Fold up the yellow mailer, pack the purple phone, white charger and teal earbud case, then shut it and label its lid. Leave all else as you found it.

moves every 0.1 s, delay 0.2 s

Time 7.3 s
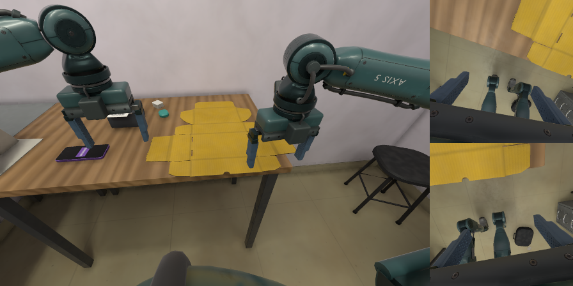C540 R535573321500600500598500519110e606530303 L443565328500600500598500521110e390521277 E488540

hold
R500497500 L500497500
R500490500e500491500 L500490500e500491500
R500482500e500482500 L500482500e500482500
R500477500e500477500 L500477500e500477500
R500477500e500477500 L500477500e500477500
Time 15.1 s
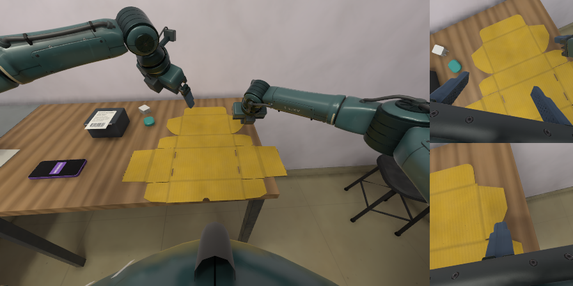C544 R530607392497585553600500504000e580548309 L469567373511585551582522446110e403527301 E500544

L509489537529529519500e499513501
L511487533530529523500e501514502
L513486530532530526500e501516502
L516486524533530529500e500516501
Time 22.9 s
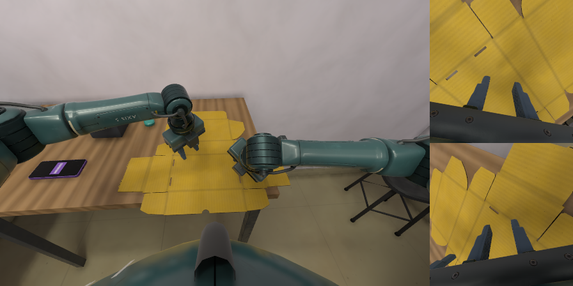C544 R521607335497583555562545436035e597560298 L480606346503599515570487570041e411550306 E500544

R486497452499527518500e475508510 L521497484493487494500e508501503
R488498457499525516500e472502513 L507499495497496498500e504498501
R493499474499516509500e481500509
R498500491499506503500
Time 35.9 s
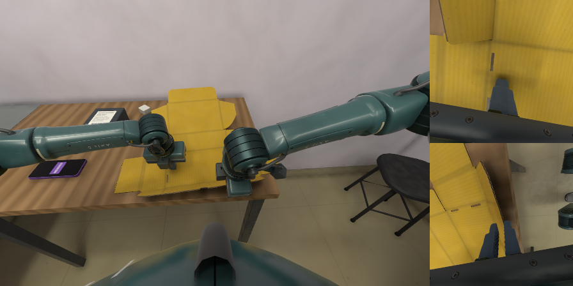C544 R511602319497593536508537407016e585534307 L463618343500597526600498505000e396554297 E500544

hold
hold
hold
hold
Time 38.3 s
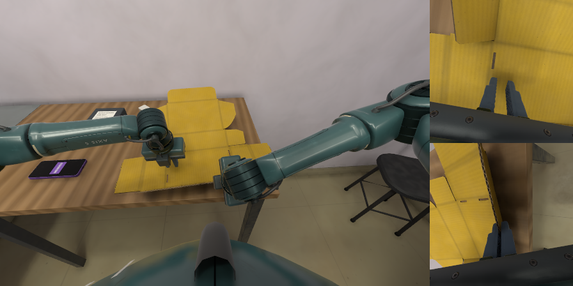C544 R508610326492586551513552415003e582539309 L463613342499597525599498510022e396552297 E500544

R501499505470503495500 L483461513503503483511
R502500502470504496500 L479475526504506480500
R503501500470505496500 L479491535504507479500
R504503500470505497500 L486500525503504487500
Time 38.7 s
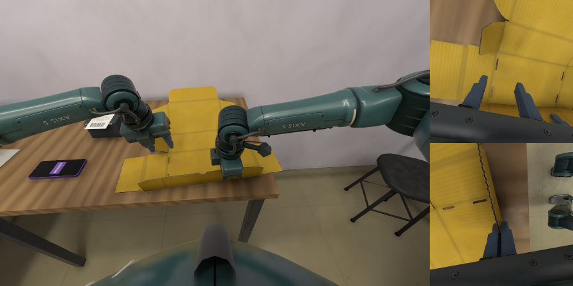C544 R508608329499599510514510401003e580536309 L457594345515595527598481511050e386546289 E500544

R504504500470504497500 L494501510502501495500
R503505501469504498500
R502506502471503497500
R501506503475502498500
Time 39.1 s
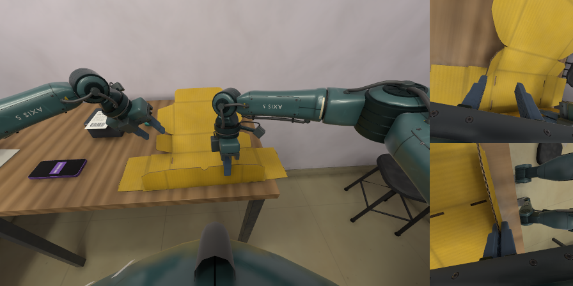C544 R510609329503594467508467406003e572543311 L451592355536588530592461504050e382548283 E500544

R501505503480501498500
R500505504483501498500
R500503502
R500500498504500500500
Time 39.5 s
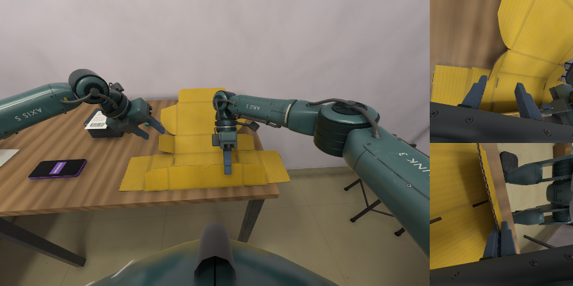C544 R511611331503575434504434425003e556552312 L451592355536588530592461504050e381548283 E500544

R501498495513500500500
R501497494517500500500
R501497493520500501500
R501497491525500501500
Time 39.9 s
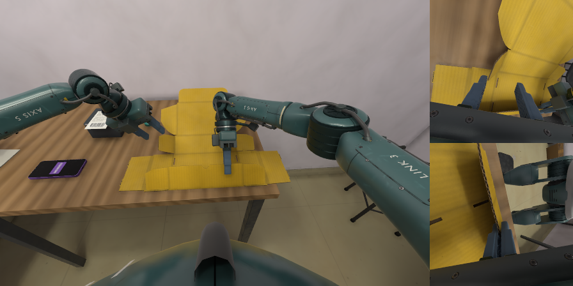C544 R511611331503576435504435424003e557552312 L451592355536588530592461504050e381548283 E500544

R501497489527500501500e537474495
R501498489527500502500
R501499492518500501500
R500500496
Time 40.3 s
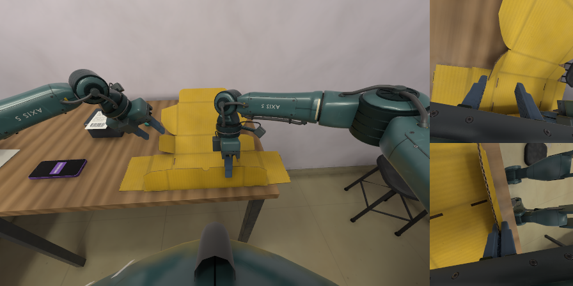C544 R511609327501594467504467406003e574542311 L451592355536588530592461504050e381548283 E500544

R500501499501500500500
hold
hold
R501502498509500500500 L503509505500501499500
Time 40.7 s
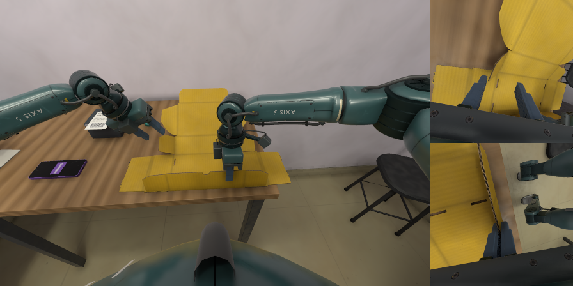C544 R511609325501599483505483402003e579538310 L451592355536588530592461504050e381548283 E500544

R501502497517499501500 L505518510500501497497
R501502498513499501500 L506523511500501496500
R501503500504500500500 L506521511501500497497
L506519509500500498500
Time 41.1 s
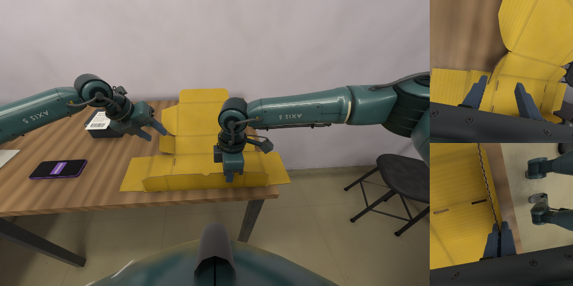C544 R511609324500600497505497400003e581536309 L452596357538588529591460503047e383550284 E500544

L508515506500500499494
L510508502500500503500
L511501498499500507494
L509499497499500512500
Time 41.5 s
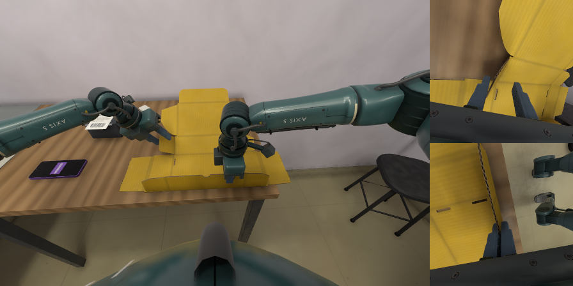C544 R511609324500600500505500400003e581536309 L455604360541586529590456502038e385554286 E500544

L507500498499499515494
L506501499499499516500
L506501499499499517494
L506502500498499518500
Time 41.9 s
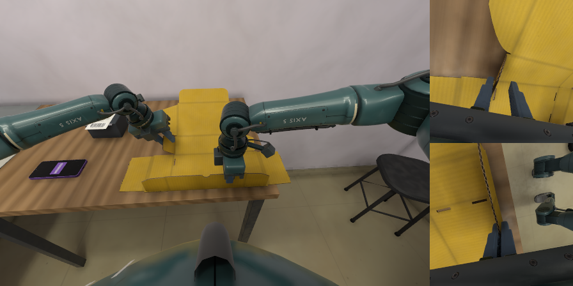C544 R511609324500600500505500400003e581536309 L459604359527592529596471503026e390552292 E500544

L505501500498498517494
L503500500499499511500
L501500500500500504495
hold
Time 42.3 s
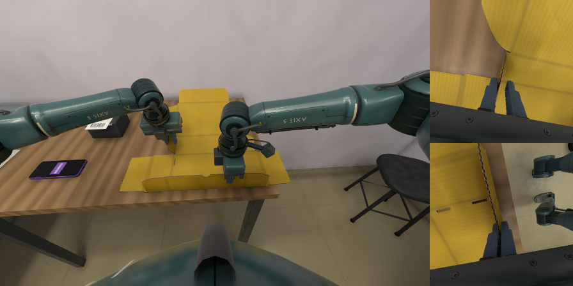C544 R511609324500600500505500400003e581536309 L461605359502596527600496506014e400549300 E500544

L500501501500500500497
hold
L500501500501500500497
L500501497506500500500
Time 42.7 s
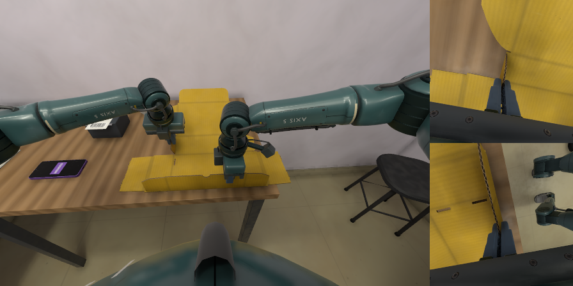C544 R511609324500600500505500400003e581536309 L462605359498596527600500506003e402548301 E500544

L500500495511500501500
L499501493514500501504
L499501493513500501500
L500500496508500500500
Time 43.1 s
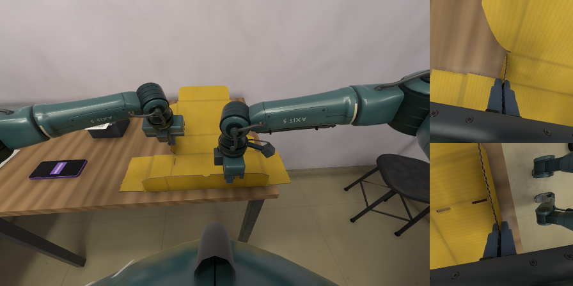C544 R511609324500600500505500400003e581536309 L462605358498594535600500506002e399548300 E500544

L500500499
hold
hold
hold
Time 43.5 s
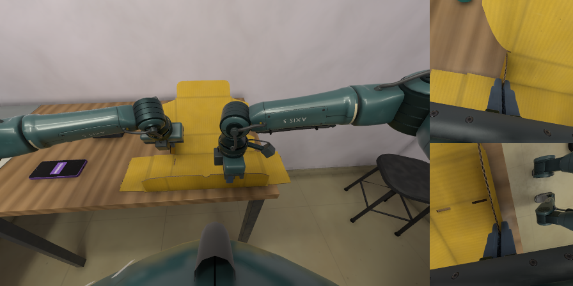C544 R511609324500600500505500400003e581536309 L462605356498588547600499506002e396549297 E500544

hold
L500502493
L501505485
L502508480
R500503502 L502511480498501500504
L503514481
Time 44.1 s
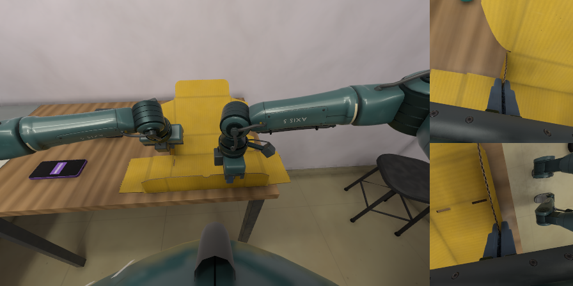C544 R511609324500600500506500400003e582536309 L462605354497587548600499506003e395550296 E500544

L503517482496501500500e499503499
L502520484491501500500
L502521487486501499500
L502522491482501499500
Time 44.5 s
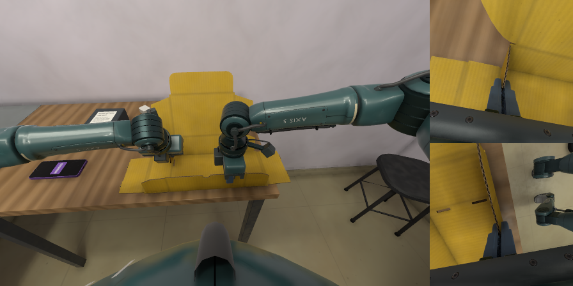C544 R511609324500600500506500400003e581536309 L462608347497587548600500507003e394551295 E500544

L501523494481501499500
L501524497486501499500
L500524499
L500519501
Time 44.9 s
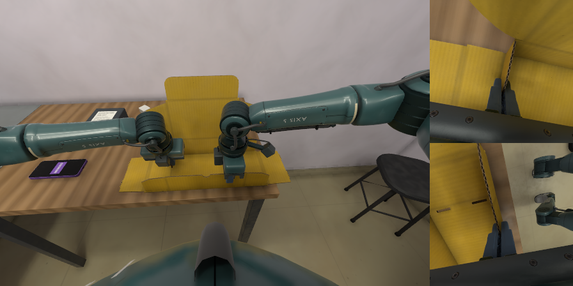C544 R511608324500600500505500400003e581536309 L462614343498595530600500506003e396552297 E500544

hold
hold
R501503499509500500500 L499510500498500500490
R502504496518500501511 L499508500
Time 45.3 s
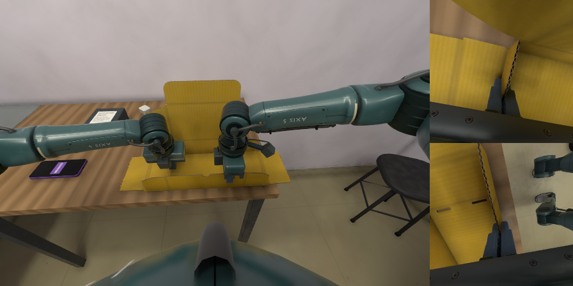C544 R511608324500600501505501400003e581536309 L463618343498597526600500506003e397553298 E500544

R502504496518499501500
R500499496514499501500
R501481492508499500500e503482497
R507467488502498499494
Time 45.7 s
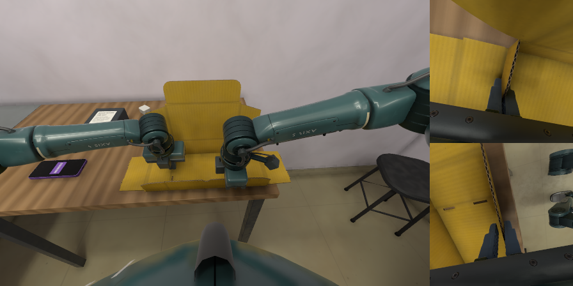C544 R511609323499598520505520402014e583534308 L463618343499597526600500506002e397553297 E500544

R523475487499494498500
R538492488499489497486
R543509491499486496500
R539520495499485496500
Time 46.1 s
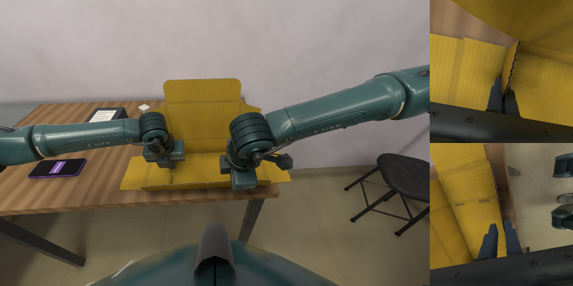C544 R516599318498596528510528404014e588526305 L463617343499597526600500506002e397553297 E500544

R535531501499485495500
R528536507499485495500e519514489
R516526521500487496500e505507497
R502509532500488497500e495498504
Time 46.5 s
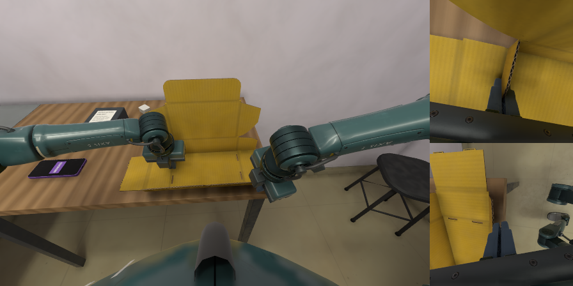C544 R532606315498596527532526409000e604529297 L463617343498597526600500506002e397553298 E500544

R493501538500488497500
R488500538500486496500
R480500531501484496500
R473500522501483496500
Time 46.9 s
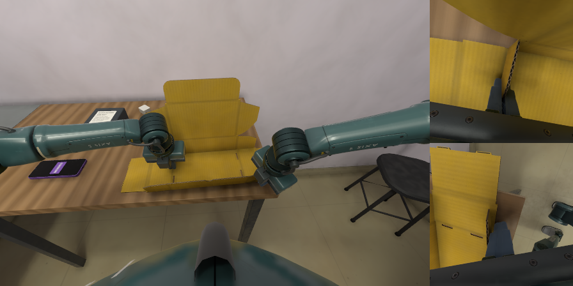C544 R535613326498597526550523416000e603531297 L463618343498597526600500506002e397553297 E500544

R468500513501482495500
R467500506500482495500
R466500497500481495500
R468501489500482495500e472496511
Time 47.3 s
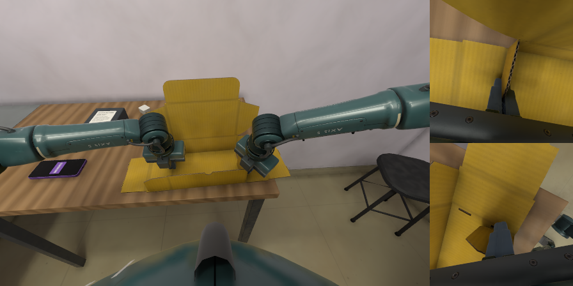C544 R526613336499596526570520431000e592530304 L463618343499597526600500506002e397553297 E500544

R474501480500485496500e476496508
R483501478501489497500e486495504
R501501502505492499500
R517500529509494501500
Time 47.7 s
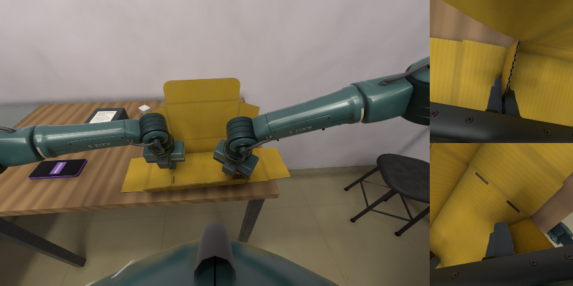C544 R512613332499597526587514452000e580530309 L463618343498597526600500506002e397553297 E500544

R530500538510495507500
R536499533510494514500
R539499526506494519500
R539500521500495521500
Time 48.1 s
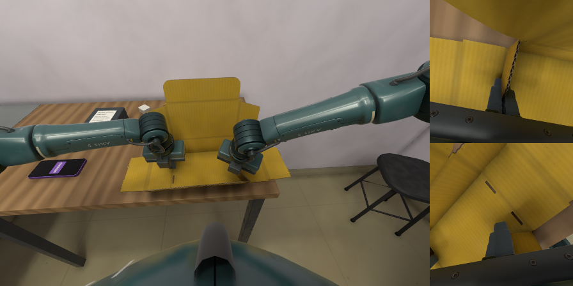C544 R518612339493593536590521463000e587529306 L463617343499597526600500506002e397553297 E500544

R537500519496496522500
R533499517495498521500
R527498521494498519500e523525478
R520499528492496516500e509534490
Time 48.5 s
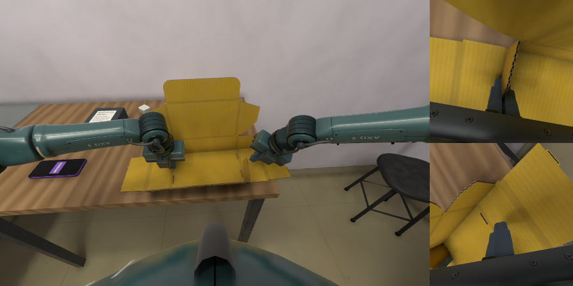C544 R534612348463586537582548470000e610534291 L463617343498597526600500506002e397553297 E500544

R515501532490493514500
R506500534490492512500
R501500535490492510500
R499499528492493507500
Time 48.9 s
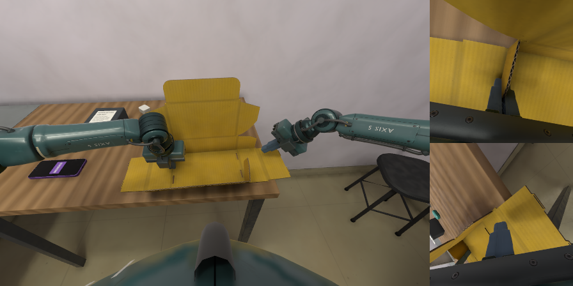C544 R544612359442577524570563467000e614546287 L462618343498597526600500506002e397553297 E500544

R499500514
hold
hold
hold
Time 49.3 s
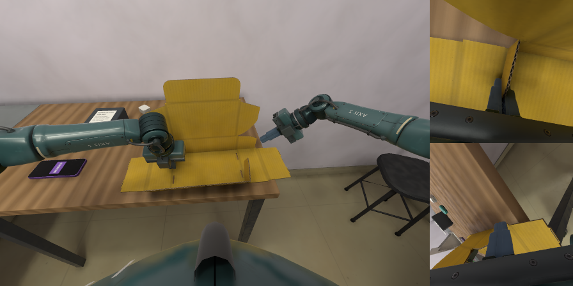C544 R545611369431572510566567467000e604552296 L463618343498597526600500506002e397553297 E500544

R489500508500498501500
R478500513501497502500
R473501504503500502500
R478502489505504502500
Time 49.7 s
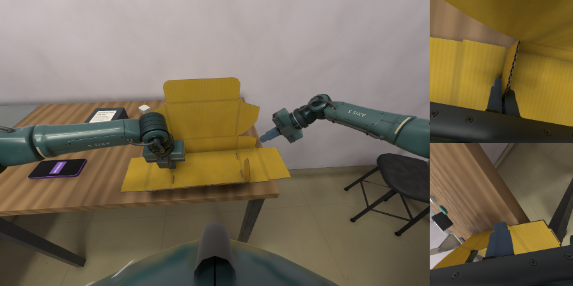C544 R543611371431572510566568467000e602553297 L462618343498597526600500506002e397553297 E500544

R489503478508508501500
R495503472511509499500e534488473
R496503470513507495500e526479480
R493502471514504491500e516472488
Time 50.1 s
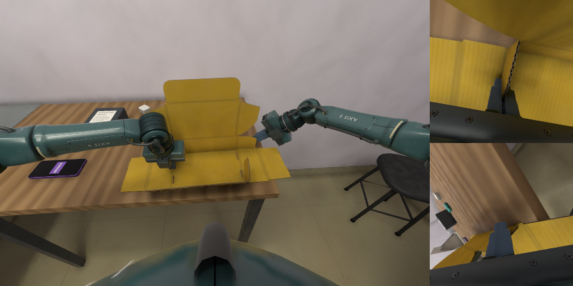C544 R534612368430569518563571470000e605553294 L463618343498597526600500506002e397553297 E500544

R488501477512502490500e503466501
R485501483509500489500e489467512
R483502487507498488500e488480512
R478502490505498486500e485498514
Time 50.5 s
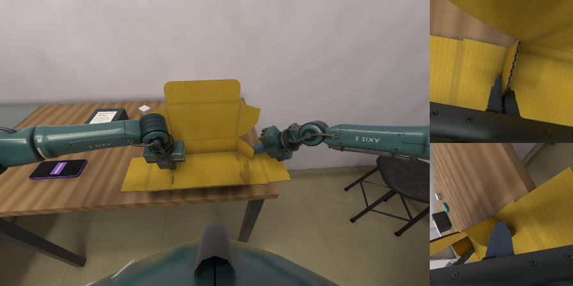C544 R531613356440571538569569479000e612542289 L463618343499597526600500505002e397553297 E500544

R473502494503500484500
R469501500502501483500
R468501506502500482500
R472500514502500481500
